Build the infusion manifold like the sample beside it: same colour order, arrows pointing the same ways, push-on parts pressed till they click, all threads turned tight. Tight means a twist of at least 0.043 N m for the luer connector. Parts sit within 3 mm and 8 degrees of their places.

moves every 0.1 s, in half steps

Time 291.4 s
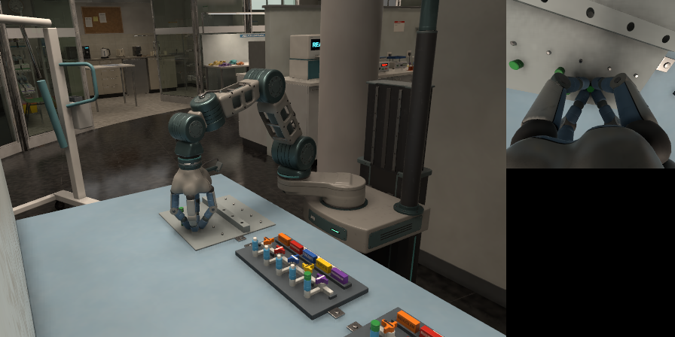C519 R456618489500600499505499400011t500484658i515500658m500515658r484500658e504535539

Rt500503498i494500497m500494497r505500497
Rt500511494i484500490m500483490r516500490
Rt500518490i474500483m500473483r526500483
Rt500519489i472500481m500471480r528500481
hold
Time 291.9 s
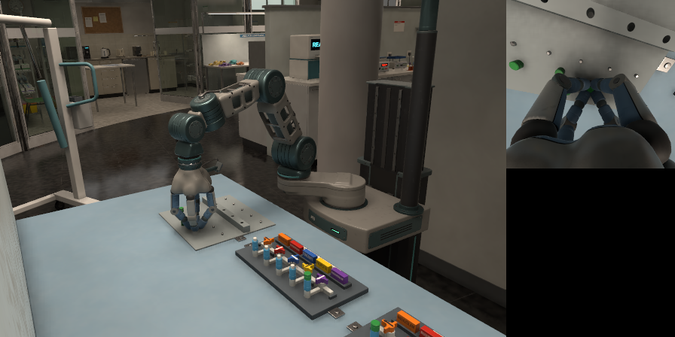C519 R456618489500600500505499400008t500486657i513500657m500513657r486500657e504535539

Rm500472481r527500482
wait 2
R500492500
R500482500
R500466500
R501454498e504498505
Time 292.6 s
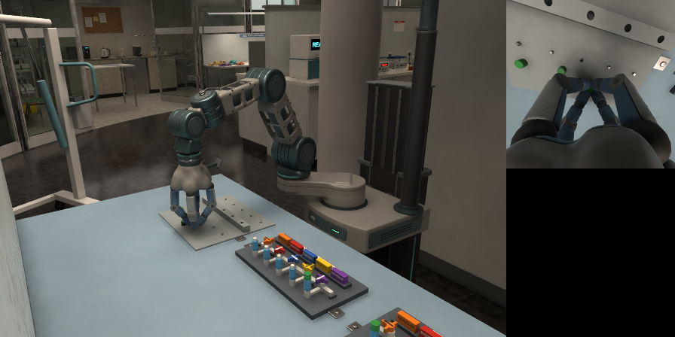C519 R456616489500600500505500400007t500486656i513500657m500513657r487500657e505534539

R509436489500502500500e509496501
R522426475500504500500e512494492
R543434449502506499500e518492476
R562452429502508499500e520494463
R572474415500510500500e520496456
